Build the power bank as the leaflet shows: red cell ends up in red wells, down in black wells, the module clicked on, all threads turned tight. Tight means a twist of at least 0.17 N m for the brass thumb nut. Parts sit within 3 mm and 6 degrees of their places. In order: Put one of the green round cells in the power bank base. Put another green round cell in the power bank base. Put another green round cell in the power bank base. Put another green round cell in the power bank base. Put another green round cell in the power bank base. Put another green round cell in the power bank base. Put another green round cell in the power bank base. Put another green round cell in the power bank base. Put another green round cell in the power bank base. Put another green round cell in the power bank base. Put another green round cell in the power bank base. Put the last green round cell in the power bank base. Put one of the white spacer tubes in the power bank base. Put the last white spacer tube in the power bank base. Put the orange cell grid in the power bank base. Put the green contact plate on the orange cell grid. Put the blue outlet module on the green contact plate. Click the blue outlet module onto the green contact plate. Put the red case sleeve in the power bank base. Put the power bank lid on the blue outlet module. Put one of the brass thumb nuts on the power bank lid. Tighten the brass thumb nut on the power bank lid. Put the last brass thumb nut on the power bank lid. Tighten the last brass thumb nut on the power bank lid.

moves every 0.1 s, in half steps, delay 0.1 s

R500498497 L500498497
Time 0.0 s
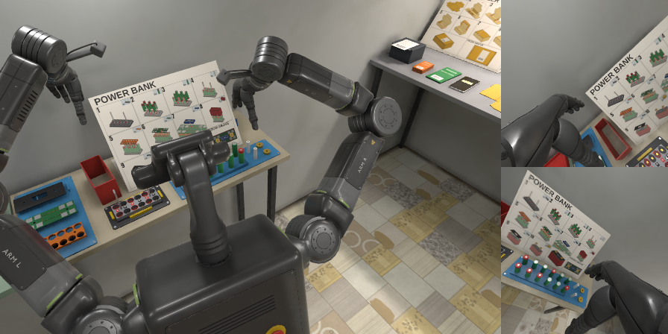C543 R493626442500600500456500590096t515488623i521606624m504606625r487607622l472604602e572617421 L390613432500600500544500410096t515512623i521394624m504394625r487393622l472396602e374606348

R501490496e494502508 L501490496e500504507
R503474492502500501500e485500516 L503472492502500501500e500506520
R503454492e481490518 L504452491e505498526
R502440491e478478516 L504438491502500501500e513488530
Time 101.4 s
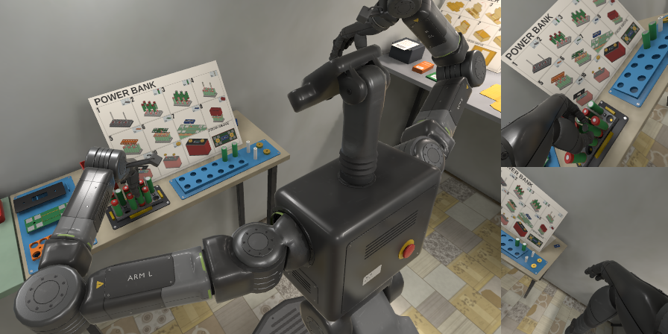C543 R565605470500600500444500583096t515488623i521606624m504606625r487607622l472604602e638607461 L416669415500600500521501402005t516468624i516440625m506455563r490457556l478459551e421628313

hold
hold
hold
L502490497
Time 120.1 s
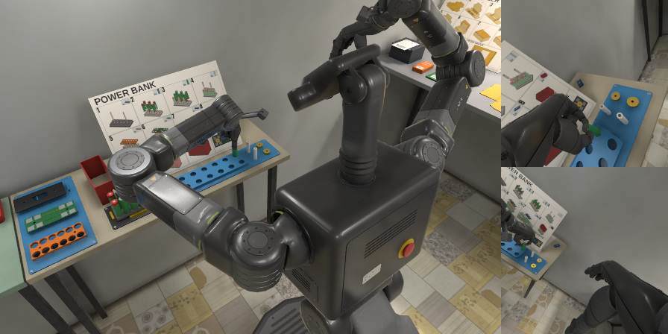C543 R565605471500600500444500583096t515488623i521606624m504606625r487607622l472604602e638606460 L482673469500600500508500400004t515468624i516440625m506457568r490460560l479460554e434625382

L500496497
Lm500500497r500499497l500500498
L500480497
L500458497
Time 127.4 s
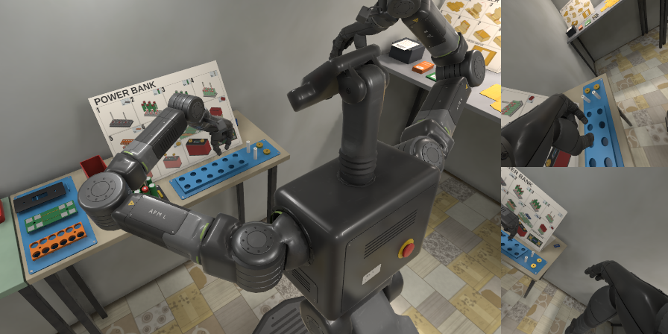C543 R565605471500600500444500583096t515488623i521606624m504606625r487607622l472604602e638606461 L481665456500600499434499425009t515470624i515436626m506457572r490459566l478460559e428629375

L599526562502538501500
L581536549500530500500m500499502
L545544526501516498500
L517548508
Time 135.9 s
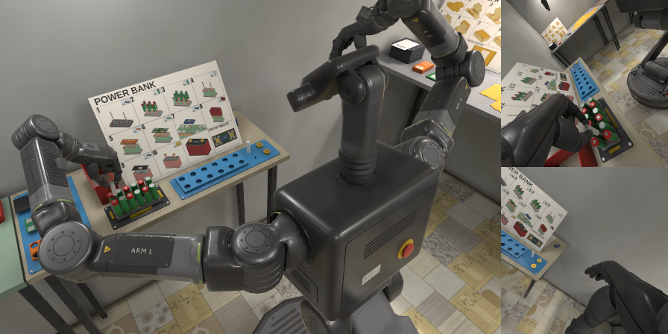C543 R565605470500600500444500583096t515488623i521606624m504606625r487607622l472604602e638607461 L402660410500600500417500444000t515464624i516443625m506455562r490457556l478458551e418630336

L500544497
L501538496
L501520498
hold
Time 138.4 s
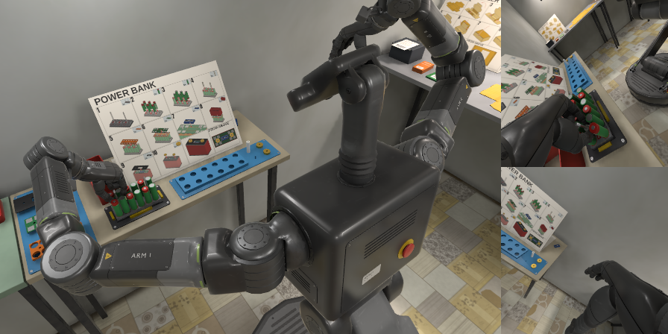C543 R565605470500600500444500583096t515488623i521606624m504606625r487607622l472604602e638606460 L402672410500600500417500444004t515466624i516441625m506455562r490457556l478458551e418635334

L501458498i500498500
L503434500i500498500m500500501r500501501l500500501
L509422504t500502500i499497500m500501505r500502504l500501504
L540434527t500502500i499497500m500503506l501503504e499476522
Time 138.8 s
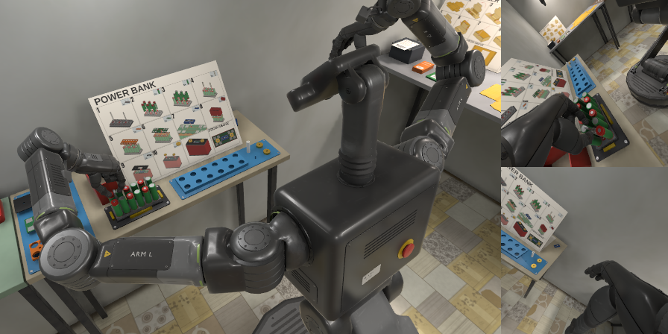C543 R565604470500600500444500583096t515488623i521606624m504606625r487607622l472604602e638606460 L402662410500600500417500444007t515468624i516438625m507455564r490458557l478459552e418631336

L575460554t500502500m500501505r500502506l500501504e500484527
L599486572m500502504r500501504l500500502e502496531
L607498578m500501504l500500502e503502540
L609508577r500500502l501500502e505506546
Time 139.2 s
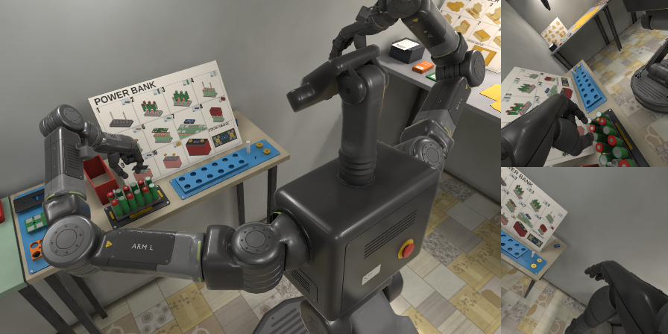C543 R565605470500600500444500583096t515488623i521606624m504606625r487607622l472604602e638606461 L419657423500600500417500444008t515470624i515436625m507458570r490460562l478460556e418630342

L611512576m500500502r500500502e506504555
L609512577m500499502r500500502l501500502e510506560
L609514577t500501501r500500502l500500502e514506568
L607514578e519504572
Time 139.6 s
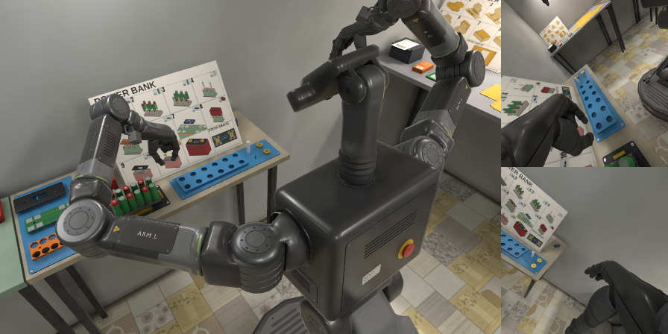C543 R565605470500600500444500583096t515488623i521606624m504606625r487607622l472604602e638606461 L441660439500600500417499444009t515470624i515436625m507458573r490460565l479460558e420631354

L608514576m499499501e524502578
L605512577m499499501l501501501e528502579
L606514575e535502584
L607514578e542500587
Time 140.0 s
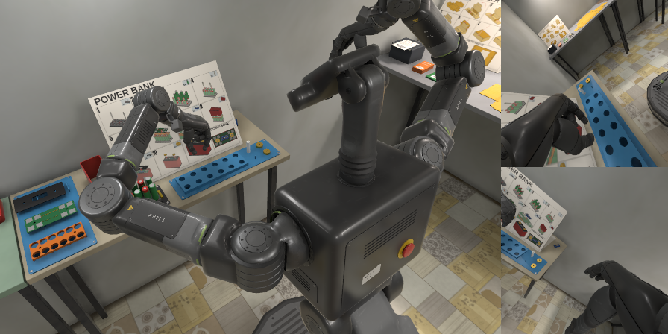C543 R565605471500600500444500583096t515488623i521606624m504606625r487607622l472604602e638607461 L462663454500600500417499444010t515471625i515436625m506457574r490460566l479461560e426631370

L607514578m500500501e551500588
L608514576e558500586
L605516574e565502584
L590524563e561506571
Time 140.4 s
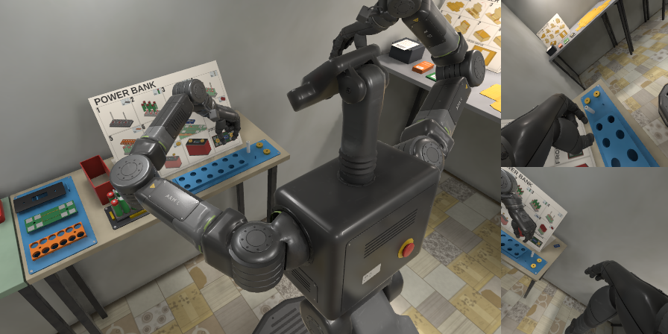C543 R565605471500600500444500583096t515488623i521606624m504606625r487607622l472604602e638606460 L484666470500600499417499444010t515471625i515436625m506457574r490460566l479461560e437631387

L572532551e552512554
L541544528
L516548509
L500530497501500498500
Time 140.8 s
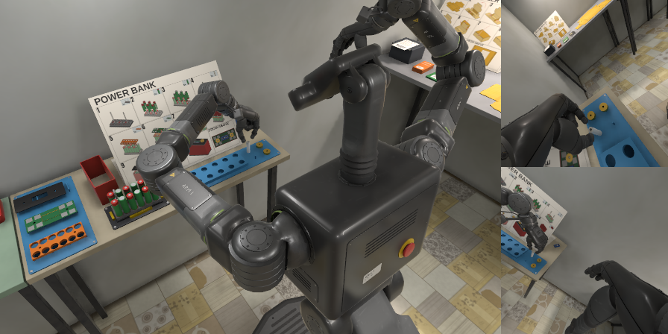C543 R565605471500600500444500583096t515488623i521606624m504606625r487607622l472604602e638606461 L494675477500600500417500444010t515471625i515436625m506457574r490460566l479461560e444634394

L498512496
hold
hold
hold
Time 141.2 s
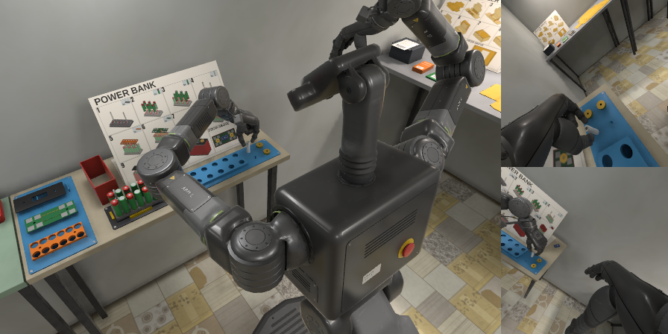C543 R565605470500600500444500583096t515488623i521606624m504606625r487607622l472604602e638606460 L494676477500600500417500444010t515471625i515436625m506457574r490460566l479461560e444636394

hold
hold
L496498495
hold
hold
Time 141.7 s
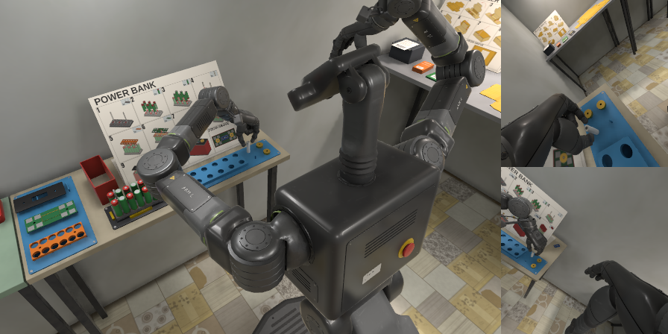C543 R565605471500600500444500583096t515488623i521606624m504606625r487607622l472604602e638606460 L493677477500600500417500444010t515471625i515436625m506457574r490460566l479461560e444636394

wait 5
L501496498t500496500i500503500
Lt500493500i500505500
hold
Lt500494500i501506500
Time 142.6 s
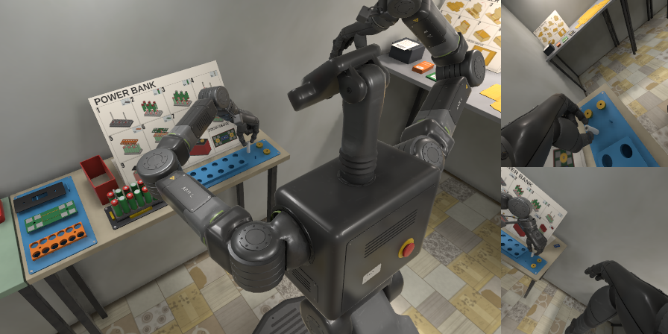C543 R565605471500600500444500583096t515488623i521606624m504606625r487607622l472604602e638606460 L494676477500600500417500444002t515466625i515440626m506457574r490460566l479461560e444636394

Lt500494500i501506500
Lt501496499i501504499m500500499
Lt501491497i501507497m500500498r500500498l500499498
Lt502487495i502511495m500500497r500500497l500500497
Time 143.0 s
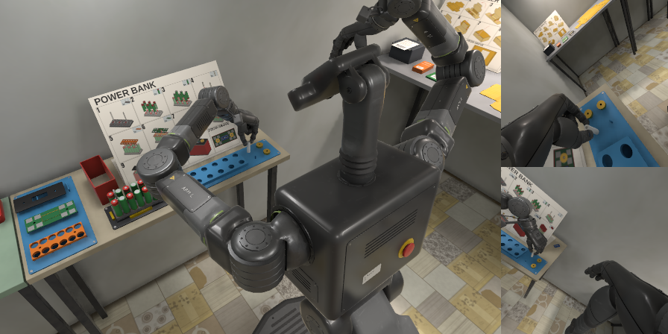C543 R565605471500600500444500583096t515488623i521606624m504606625r487607622l472604602e638606460 L494676477500600500417500444000t515464625i516441626m506457574r490460565l479461559e444635394

Lm500500497l501500497
Lt501487496i502513496m500500497r500500497l501500497
L500492497t500488496m500500497r500500497
L500476497m500500497l500500498
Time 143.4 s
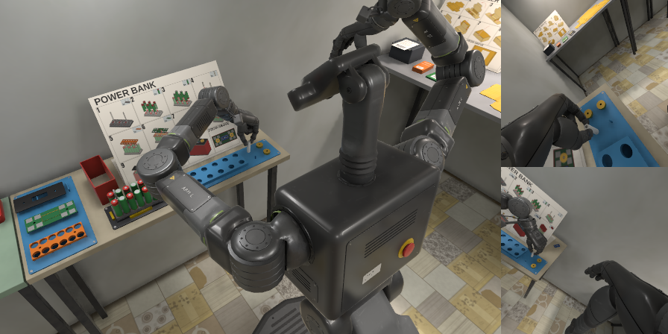C543 R565605471500600500444500583096t515488623i521606624m504606625r487607622l472604602e638606461 L494676477500600500417500444000t516463625i516441626m506456570r490460562l479461555e444635394

L500456497m500500497r500500497l500500498
L501434498
L495422494m500500497r500499497l500499498
L468426473e480460480
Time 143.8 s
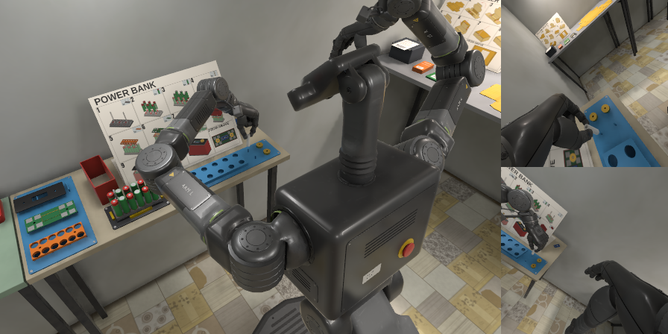C543 R565605471500600500444500583096t515488623i521606624m504606625r487607622l472604602e638606460 L494665477500600500417500444000t515463625i516442626m506456567r490460559l479460553e445630395

L434442451m500500497l500499498e456470455
L409460431m500500497r499499498e441486435
L401474423e438498423
L397480420
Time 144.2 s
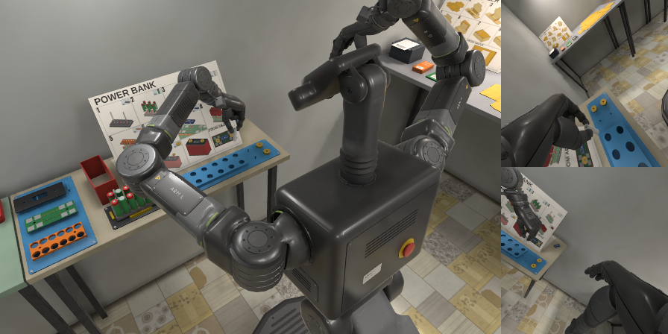C543 R565605470500600500444500583096t515488623i521606624m504606625r487607622l472604602e638606461 L478657466500600500417500444000t515463625i516442626m506456563r490459556l478459551e434626383

L399482421m500499499r500498499l500499499
L399484421
L400484420e463500422
L399482421e468494423
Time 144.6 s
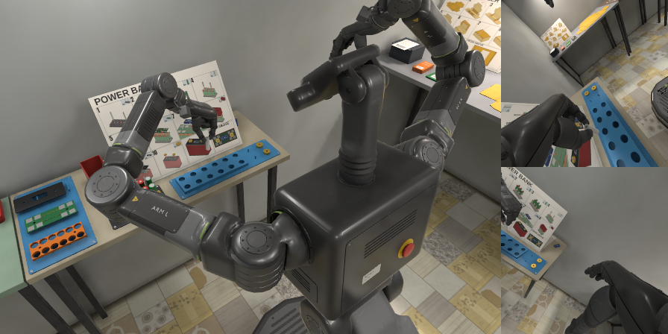C543 R565605471500600500444500583096t515488623i521606624m504606625r487607622l472604602e638606460 L458653451500600500417500444000t515463625i516442626m506455563r490457556l478458550e424628367

L399482421
L399484421
L399482421
L401484423e488492443
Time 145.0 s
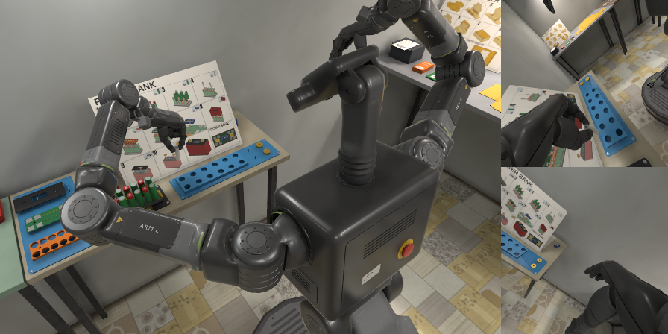C543 R565605470500600500444500583096t515488623i521606624m504606625r487607622l472604602e638607461 L437650435500600501417501444000t515463625i516442626m506455562r490457556l478458550e420628352

L404488425
L421500438
L447514457
L474514478
